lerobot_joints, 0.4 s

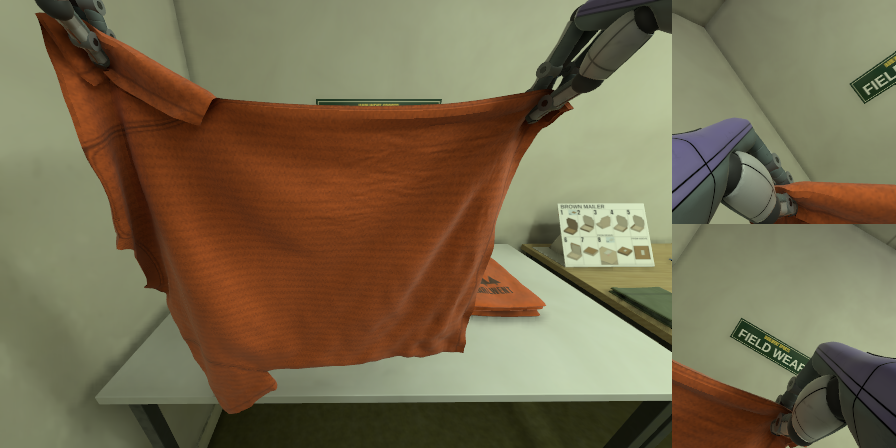R joints 116 60 -33 120 -116 91 -134, 466 -243 1420, 62 12 -77, 78 1 63, 0, tips 15 40 124, 21 50 125, 5 48 126, -12 47 122. L joints 132 47 -43 109 47 -112 45, 469 263 1479, 60 16 -78, -76 -20 -62, 0, tips 13 -37 125, 21 -49 125, 3 -48 126, -13 -47 121. Torso joints 470. Base. Head 0 23. Camera 161 0 1395, 92 0 -39, 0 -100 0
{"right_j1.pos": 116.2, "right_j2.pos": 60.0, "right_j3.pos": -33.0, "right_j4.pos": 119.7, "right_j5.pos": -115.5, "right_j6.pos": 91.0, "right_j7.pos": -134.2, "right_grip.pos": 0, "right_thumb_x.pos": 14.7, "right_thumb_y.pos": 40.3, "right_thumb_z.pos": 124.4, "right_index_x.pos": 21.5, "right_index_y.pos": 49.8, "right_index_z.pos": 125.5, "right_middle_x.pos": 4.7, "right_middle_y.pos": 48.4, "right_middle_z.pos": 125.9, "right_ring_x.pos": -12.3, "right_ring_y.pos": 46.7, "right_ring_z.pos": 121.9, "left_j1.pos": 132.3, "left_j2.pos": 46.6, "left_j3.pos": -42.7, "left_j4.pos": 109.4, "left_j5.pos": 47.2, "left_j6.pos": -112.1, "left_j7.pos": 44.6, "left_grip.pos": 0, "left_thumb_x.pos": 13.3, "left_thumb_y.pos": -36.7, "left_thumb_z.pos": 124.5, "left_index_x.pos": 21.5, "left_index_y.pos": -48.9, "left_index_z.pos": 125.2, "left_middle_x.pos": 3.2, "left_middle_y.pos": -48.5, "left_middle_z.pos": 125.9, "left_ring_x.pos": -13.0, "left_ring_y.pos": -47.0, "left_ring_z.pos": 121.2, "t1.pos": 469.9, "forward.pos": 0.0, "left.pos": 0.0, "turn_left.pos": 0.0, "pan.pos": -0.1, "tilt.pos": 22.8}

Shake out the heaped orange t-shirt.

{"right_j1.pos": 122.8, "right_j2.pos": 59.4, "right_j3.pos": -31.1, "right_j4.pos": 120.2, "right_j5.pos": -113.9, "right_j6.pos": 94.3, "right_j7.pos": -134.1, "right_grip.pos": 0, "right_thumb_x.pos": 20.8, "right_thumb_y.pos": 80.3, "right_thumb_z.pos": 101.6, "right_index_x.pos": 18.1, "right_index_y.pos": 24.3, "right_index_z.pos": 112.3, "right_middle_x.pos": 5.3, "right_middle_y.pos": 34.4, "right_middle_z.pos": 118.7, "right_ring_x.pos": -12.3, "right_ring_y.pos": 46.7, "right_ring_z.pos": 121.9, "left_j1.pos": 138.7, "left_j2.pos": 45.7, "left_j3.pos": -40.8, "left_j4.pos": 109.5, "left_j5.pos": 47.9, "left_j6.pos": -115.2, "left_j7.pos": 43.7, "left_grip.pos": 0, "left_thumb_x.pos": 20.9, "left_thumb_y.pos": -78.2, "left_thumb_z.pos": 101.6, "left_index_x.pos": 17.8, "left_index_y.pos": -25.3, "left_index_z.pos": 112.6, "left_middle_x.pos": 5.4, "left_middle_y.pos": -35.3, "left_middle_z.pos": 118.1, "left_ring_x.pos": -13.0, "left_ring_y.pos": -47.0, "left_ring_z.pos": 121.2, "t1.pos": 429.5, "forward.pos": 0.1, "left.pos": 0.0, "turn_left.pos": 0.0, "pan.pos": -0.1, "tilt.pos": 22.9}
